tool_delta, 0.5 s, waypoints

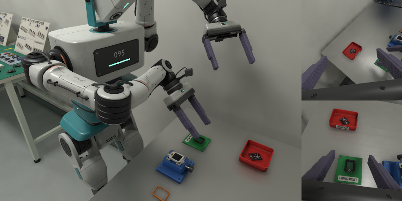R 189 486 608, 57 71 -42, -59 0 -81, 86. L 302 277 721, 21 63 -75, -98 11 -18, 128. Base. Camera 556, 0 52 85, 100 -1 0

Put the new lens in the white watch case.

R490501508499499501500 L500500500 B500500500
